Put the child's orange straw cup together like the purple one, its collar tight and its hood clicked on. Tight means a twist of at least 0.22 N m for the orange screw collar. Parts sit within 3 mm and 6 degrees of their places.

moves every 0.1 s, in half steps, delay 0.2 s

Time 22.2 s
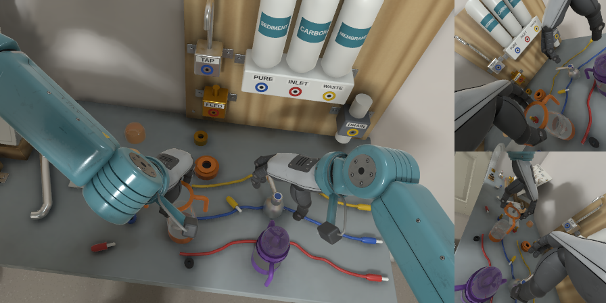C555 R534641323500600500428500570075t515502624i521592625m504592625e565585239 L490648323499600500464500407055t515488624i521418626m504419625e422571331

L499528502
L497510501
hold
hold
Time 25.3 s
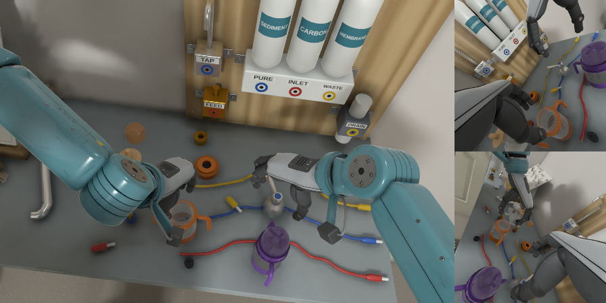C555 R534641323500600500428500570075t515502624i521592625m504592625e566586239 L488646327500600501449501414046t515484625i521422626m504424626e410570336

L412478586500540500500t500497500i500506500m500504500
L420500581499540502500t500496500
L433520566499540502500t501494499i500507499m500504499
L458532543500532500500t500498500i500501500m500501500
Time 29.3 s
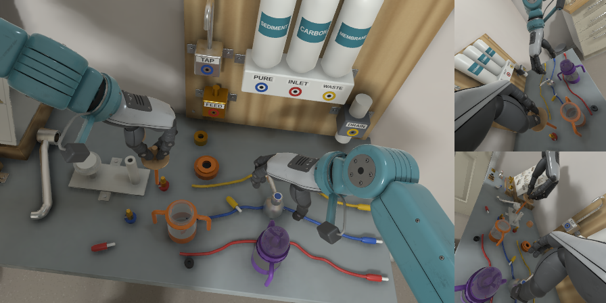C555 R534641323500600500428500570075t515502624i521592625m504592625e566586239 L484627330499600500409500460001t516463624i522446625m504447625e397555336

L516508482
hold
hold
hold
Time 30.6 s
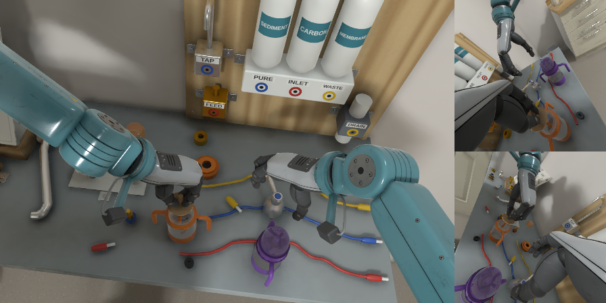C555 R534641323500600500428500570075t515502624i521592625m504592625e566586239 L491649323500600500407500464001t516463624i522446625m504447625e406571338

L502510501t500501500i500499500m500499500e497508501
Lt500502500i500498500m500498500e500502500
Lt500502500i500498500m500498500
L499494502500502500500t500502500i500498500
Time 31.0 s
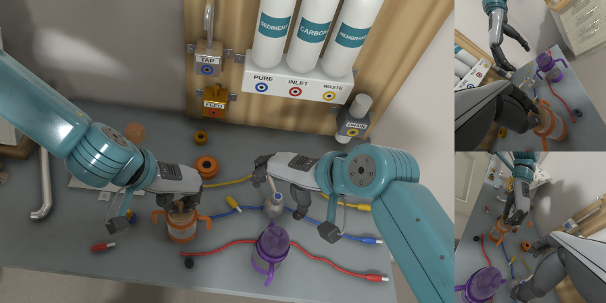C555 R534641323500600500428500570075t515502624i521592625m504592625e565585239 L491654323500600500407500464005t516465624i522444626m504445626e407573338

L500474500t500507500i500492500m500490500
L498454499499498497500t500512500i500487500m500486500
L496452501493490489500t499517500i499483500m500482500
R497500501500502500500t500502500i500497500m500497500 L492464504485480480500t499518500i499482500m500483500
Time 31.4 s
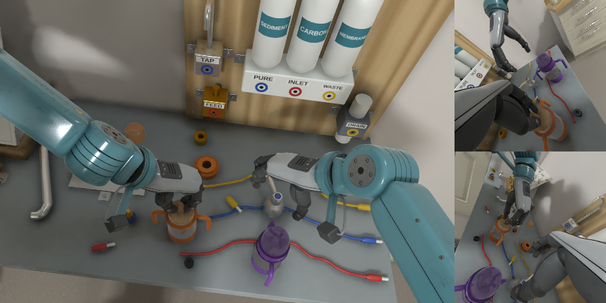C555 R534641323500600500428500570075t515502624i521592625m504592625e565585239 L491650323500600500406500465016t516470624i522439625m504438626e405570338

R492500510500516500500t500509501i500494501 L479480506475464466500t500519500i499482500m501483500
R482502523500532500500t500502500i500498500m500498500 L464492507465450454500t500518500i500483500m501483500e397586518
R459518547500544500500 L449506508460446449500t500511500e382612505
R439536574500550500500 L442516508461444447500t500504500e379628485
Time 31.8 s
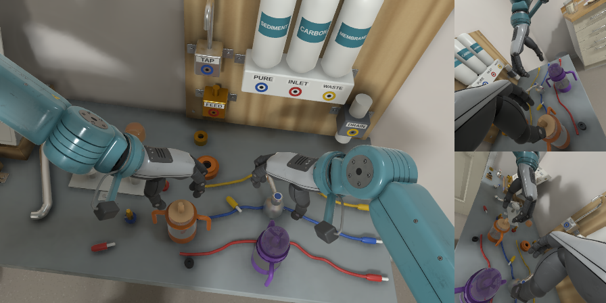C555 R533641325500600500434500575067t515506625i521588626m504590625e565585239 L489643323520597489416511447061t515492625i521416626m504416626e390579341

R428550588500550500500 L441530507461444447500e384638461
R425558591503546499500 L441540506459444446500e393636441
R426566589503544499500 L447550501459444446500e412630424
R429570586502544501500 L456554498463446447500e436618415
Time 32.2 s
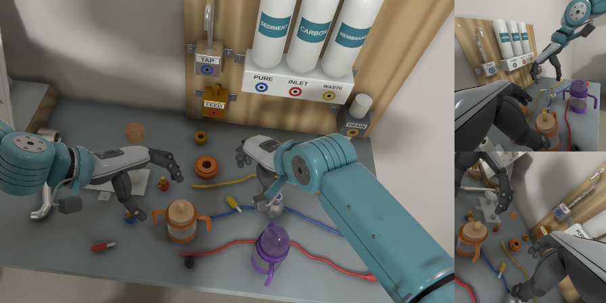C555 R521649340500600499464501593070t515504624i521589625m504590625e557586256 L479647325560577479450516415076t515499625i521408626m504408626e366606335

R433572581502546501500 L472556497470454456500e463596422
R442572571501548498500 L484554497477466467500e481578430
R460558550501544498500 L494550498487482483500e492560442
R478540527503534499500 L499546497496494494500e496542456
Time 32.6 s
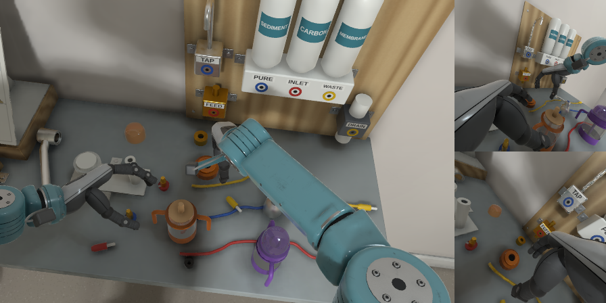C555 R506664357500600500496500600070t515504624i521589625m504590625e539596274 L472656325588547490487504401076t515499625i521408626m504407626e357627319

R492520510503520499500 L501528498e498522476
R499508502
hold
hold
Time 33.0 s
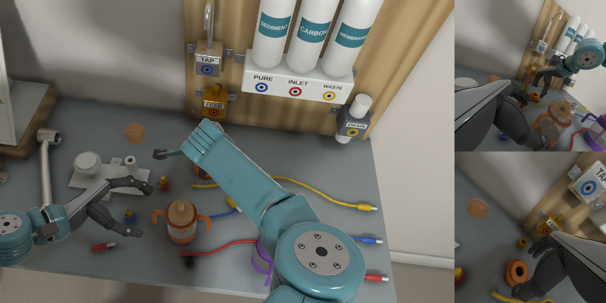C555 R502671363500600500516500599070t515504624i521589625m504590625e532600277 L472663325590542493492500400076t515499625i521408626m504407626e356632313

hold
Re499512496
Re499528491
Re498538487
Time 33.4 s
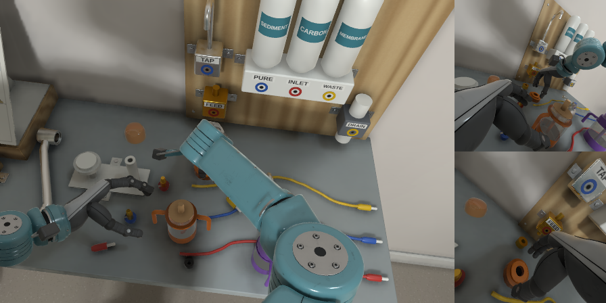C555 R502671363500600501516499599070t515504624i521589625m504590625e532601277 L472663325590542493492500400076t515499625i521408626m504407626e356632313

Re494542485
Re492542487
Re489540488
Re491530490
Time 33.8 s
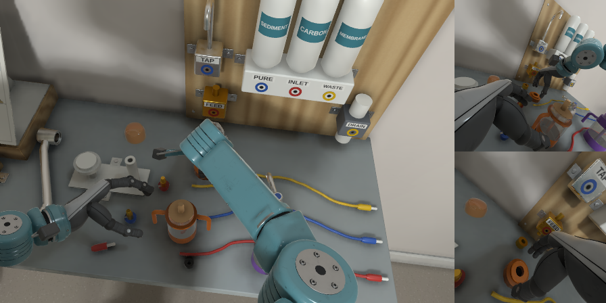C555 R502671363500600500516500599070t515504624i521589625m504590625e531609274 L472663325590542493492500400076t515499625i521408626m504407626e356632313

hold
hold
R500504500
R500520500
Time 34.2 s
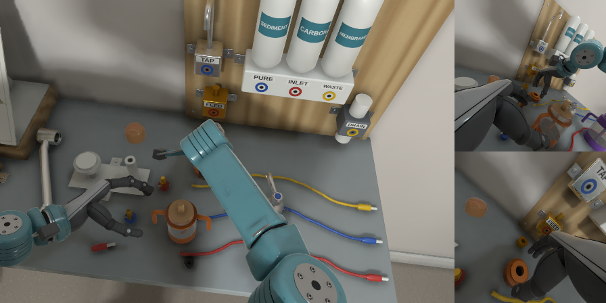C555 R502671363501600500516500599070t515504624i521589625m504590625e530613273 L472663325590542493492500400076t515499625i521408626m504407626e356632313

R502538501
R502542501
R502534501t500504500i500497500m500497500
R500518500t500509500i500491500m500492500
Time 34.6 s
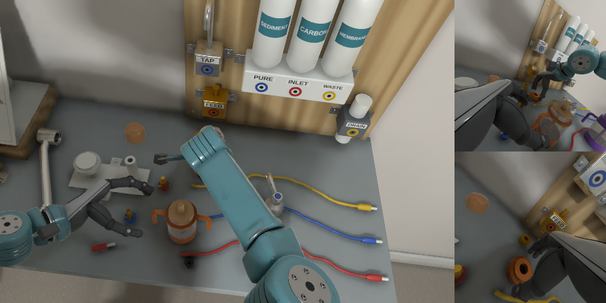C555 R503677363500600500516500599070t515504624i521589625m504590625e528615273 L472663325590542493492500400076t515499625i521408626m504407626e356632313

Rt500513500i500488500m500488500
Rt500512500i500488500m500488500
Rt500501500i500499500m500500499
Rt501509499i500495499m500501499
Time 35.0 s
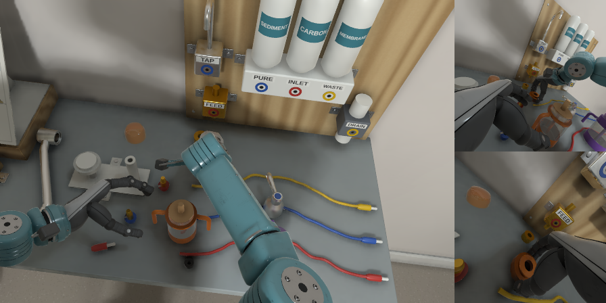C555 R503679363500600500516500599053t515512624i521581625m504579626e527616273 L472663325590542493492500400076t515499625i521408626m504407626e356632313

Rt501518498i499490499m500498499
Rt501519497i499488498m500495499
R500496500t501520497i499485498m500493499
R500480500500498500500i500484498m500492499
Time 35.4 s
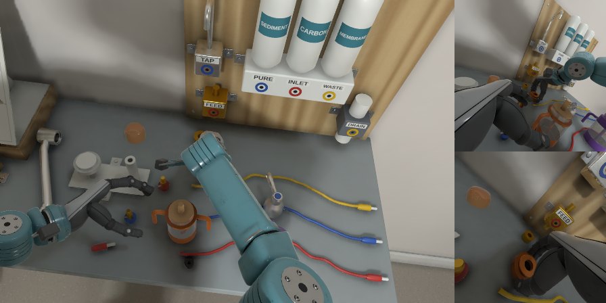C555 R503679363500600500516500599052t515514624i521581625m504581625e527616273 L472663325590542493492500400076t515499625i521408626m504407626e356632313

R500462500500492500500m500493499
R499458497500474500500t502520497
R498462493498452499500
R497458484498432499500
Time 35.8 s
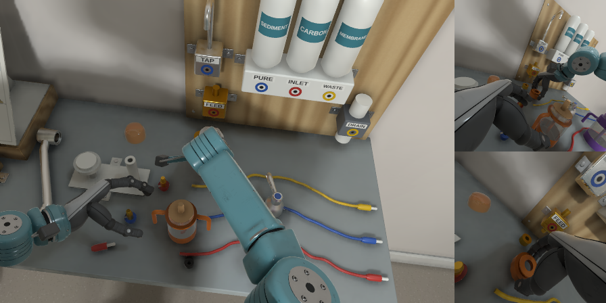C555 R502673362501600501508499600051t515514624i522581625m504580625e531614272 L472663325590542493492500400076t515499625i521408626m504407626e356632313

R495452477499422502500
R491450470499418502500
R489450463500418500500
R487450456500420500500
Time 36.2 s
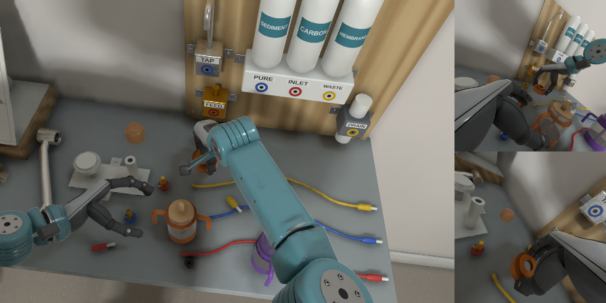C555 R501664358501600500456500590051t515514624i522581625m504580625e538608270 L472663325590542493492500400076t515499625i521408626m504407626e356632313

R486450453499420502500
R484450448497418501500
R483452444498416499500
R483456444498416499500e490474518
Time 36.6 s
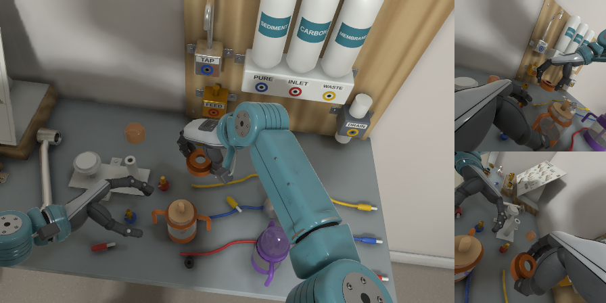C555 R498653348500600501414500550051t515514624i522580625m504580625e540604270 L472663325590542493492500400076t515499625i521408626m504407626e356632313

R483462444498418499500e487474521
R483468444498420499500e482478523
R484474446496420499500e475482525
R485480451496420499500e470482528
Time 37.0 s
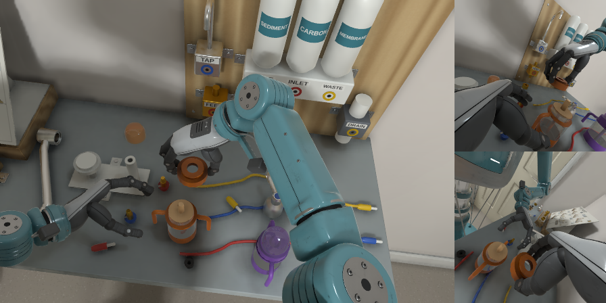C555 R495645336500600501400500493051t515514624i522580625m504580625e538600274 L472663325590542493492500400076t515499625i521408626m504407626e356632313

R487486456498418499500e466484526
R490494461498418499500e463478530
R490502467499418497500e463466530
R493508477499422497500e461460529
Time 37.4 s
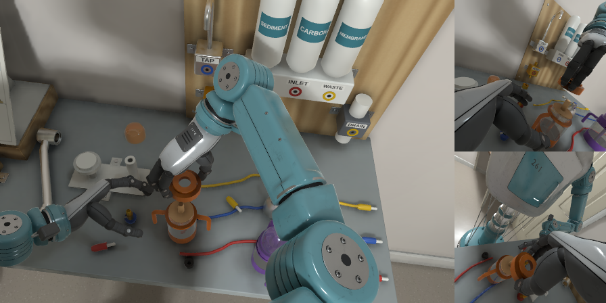C555 R492642327499600501421500438051t515514624i522580625m504580625e532596279 L472663325590542493492500400076t515499625i521408626m504407626e356632313

R496514486498432499500e463466523
R498520493498452499500
R499520497500474500500
R500512500500490500500
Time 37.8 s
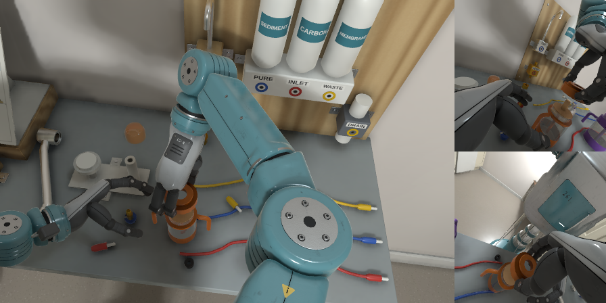C555 R491645324500600500459500409051t515514624i522580625m504580625e524590284 L472664325590542493492500400076t515499625i521408626m504407626e356632313

hold
hold
hold
Rt502529493i499479496m501491498 L522510499e518518489
Rt502533492i499477496m501490498 L546520496e541536480
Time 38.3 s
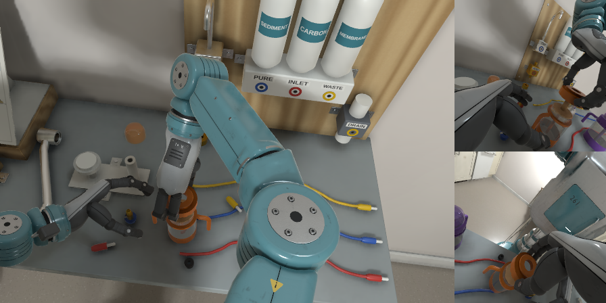C555 R491646324500600500463500407051t515514624i522580625m504580625e523591285 L472663325590542493492500400076t515499625i521408626m504407626e356632313

Rt503534491i499476495m501488497 L566530493e564542479
Rt503533492i499475495 L575536491t500498500i500502500m500502500e573536482
L563530494t500492500i500507500m500508500e562532479
R498504499 L544520496t500489500i500511500m500511500e540526475
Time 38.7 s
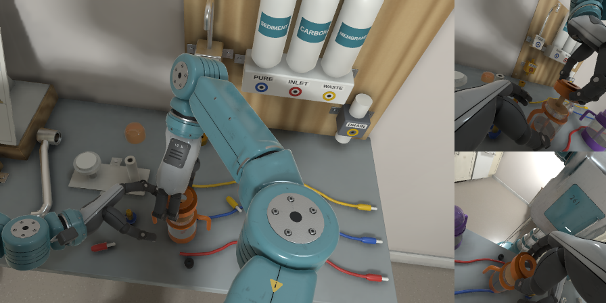C555 R491646323500600500463500407051t515514624i522580625m504579625e523590285 L482668324590542493492500400076t515499625i521408626m504407626e368640309

R498524499 L520510498t500489500i500511500m500512500e518516483
R498544499 L506502500t500490500i500511500m500512500
R498546499 L500500500t499500500i500506500m500501499
R500534500 Lt500489499i500505499m500503498
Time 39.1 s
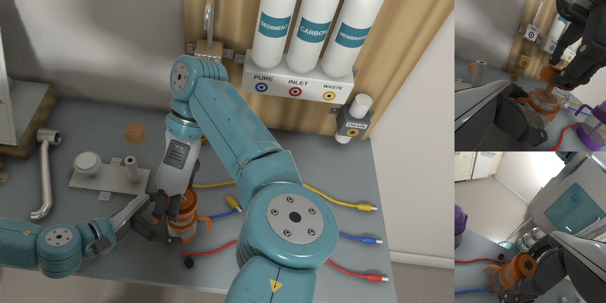C555 R491649323500600500463500407051t515514624i522580625m505579625e522593284 L490672323590542493492501400055t515489625i521419626m505419626e373643305

R500524500 Lt501475496i499512498m500506498
R500518500 Lt503465492i499518496m500510497
R500518500 Lt503468493
Rt504535491i498477495m500490498 Lt503466491i500522495m500514497
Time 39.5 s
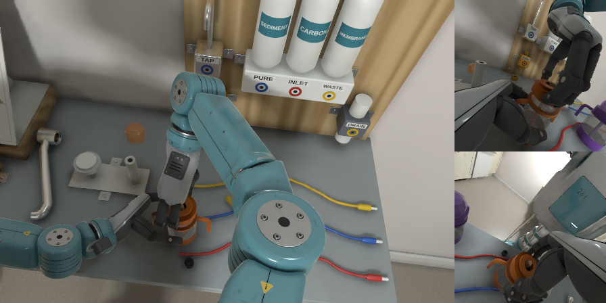C555 R491655323500600500463500407050t515514624i522580625m505579624e521595285 L490672323590542493492500400052t515487624i521421625m504420625e374643305

Lt503466492
hold
R502514501503500499500
hold
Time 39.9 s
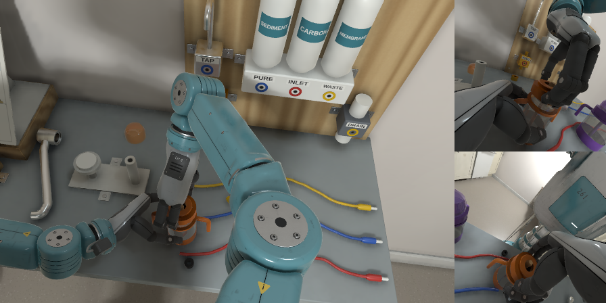C555 R491655323500600499463499407050t515513624i521579625m504578624e521596285 L490672323590542493492500400051t515487624i522421625m504420625e373643305

hold
R502498501
R502480501
R500470500
R500468500
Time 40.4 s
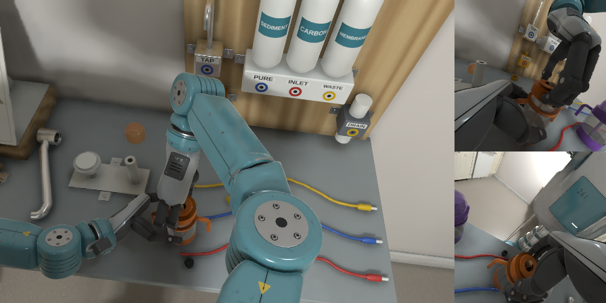C555 R491655323500600500463500407051t516513624i521579625m504578624e522595284 L490672323590542493492500400051t515487625i522421625m504421625e373644306

R500480500
hold
hold
hold
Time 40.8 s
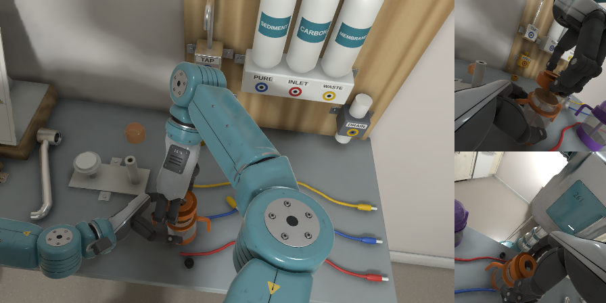C555 R491650323500600500463500407051t516513624i521579625m504578624e523593284 L490672323590542493492500400051t515487625i522421625m504421625e373643305

R499516497t502535491i500477496m501491499
R497530495
R497532495
R499522497
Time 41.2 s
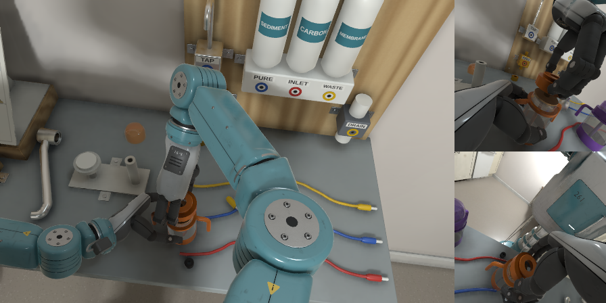C555 R491653323500600500463500407051t515514624i522580625m504579625e522595284 L490672323590542493492500400051t515487625i522421625m504421625e373643305

R500518500m500489497
R500514500
R500508500e497496501
hold
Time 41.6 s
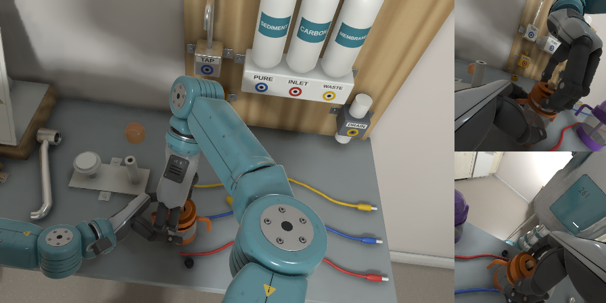C555 R491657323500600500463500407050t515514624i522580625m504579625e522597284 L490672323590542493492500400051t515487625i522421625m504421625e373643305

hold
hold
R500504500500546500500
R500504500500592500500
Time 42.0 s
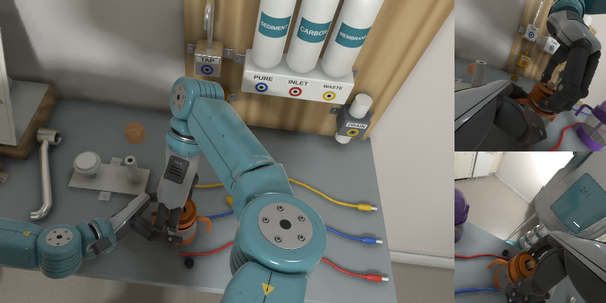C555 R491657323500600500463501407050t515514624i522580625m504579625e522596284 L490672323590542493492500400051t516487625i522421625m504421625e373643305

R504506499499614502500e593518443
R503506499499616502500
R502504501499616502500
R503504499499616502500e583504422
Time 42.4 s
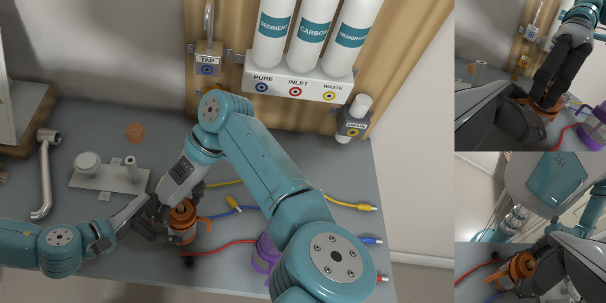C555 R491657323501600501410501455050t515514624i522580625m504579625e539599274 L490672323590542493492500400051t516487625i522421625m504421625e373643305

R503504499501610503500
R503504499501604503500
R501504498499598502500
R499504496499590502500e526502460
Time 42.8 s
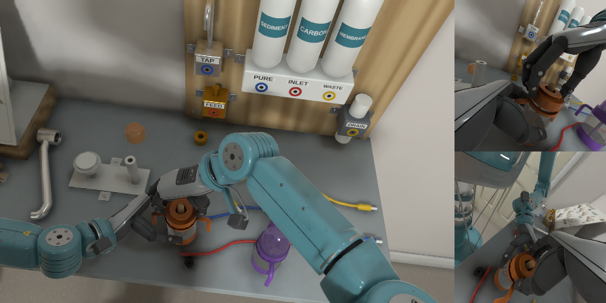C555 R491657323501600500405501533050t515514624i522580625m504579625e553598259 L490672323590542493492500400051t516487625i522421625m504421625e373643306

R497504495499586502500e511540461
R497506495499594502500e491580463
R499506496500602500500e474590477
R501504498502610501500
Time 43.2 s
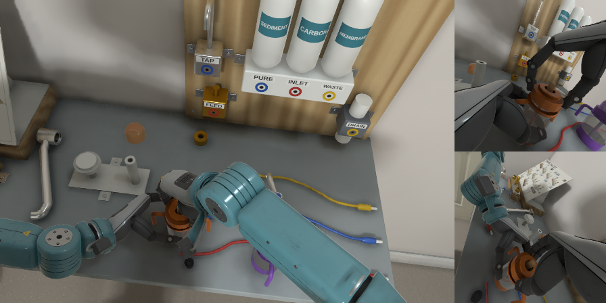C555 R491657322501600499445501583050t513514624i522580625m504579625e555605251 L490672323590542493492500400051t515487625i522421625m504421625e373643305

R501504498502614501500t505529493i498479496m500490498
R499504497500616500500t502512499i499491499m500496500
R499504497500614500500t499500500i501500500m500501500 Li499521496m500512498
R499504497500580500500t499499500i501501500
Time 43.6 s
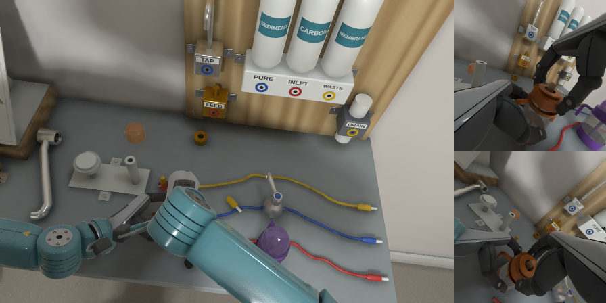C555 R491657322500600499521501598051t514514624i521580625m504579625e545619255 L490672323590542493492500400051t515487625i522421625m504421625e373643305

R499504497501536498500t500499500i500502500m500502500
Rt501498500i500502500m500501500
Rt501495500i500504500m500504500
Rt501494500i499505500m500506500
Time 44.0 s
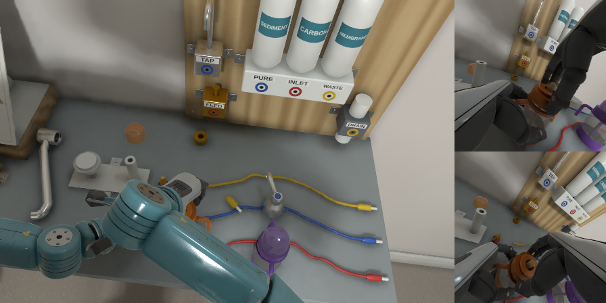C555 R491658322500600500554500584056t513512624i522584625m504583625e537623260 L490672323590542493492500400051t515487625i521421625m504421625e373643305

Rt501497500
R500500500500498500500i499500500m500501500
R499500502500462500500t501501500i500497500m500498500e534482486
R499500504500418500500
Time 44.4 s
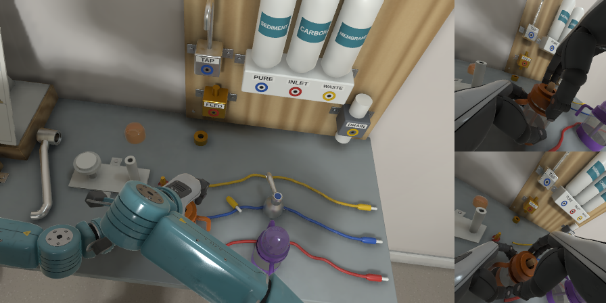C555 R491658322500600500554500584066t514507624i521588625m504588625e537623260 L490672323590542493492500400051t515487625i521421625m504421626e373643305

R501500503500392500500
R500498500499386502500
R501498498499386502500e554442470
R500498500499388502500e540428494
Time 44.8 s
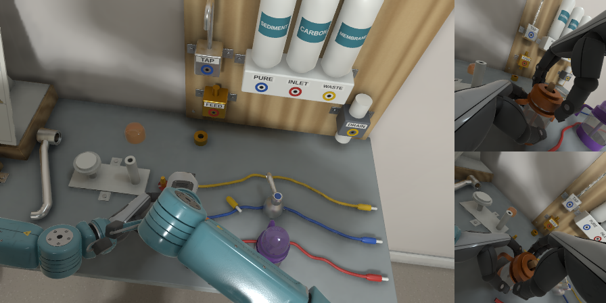C555 R491658322501600499488501599063t515508624i521585625m504586625e550615252 L490672323590542493492500400051t515487625i521421625m504421626e373644306

R501498503501396503500e527420515
R503496503501406503500e508436528
R503496503500410500500
R499498502500406500500
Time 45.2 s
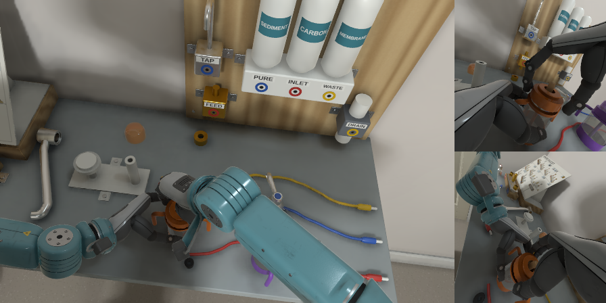C555 R491658322501600499423501564063t515508624i521585625m504586625e556601254 L490672323590542493492500400051t515487625i521421625m504421626e373643305

R499500502499402502500
R497500501499396502500
R498498499499390502500
R498498499500386500500e421488579
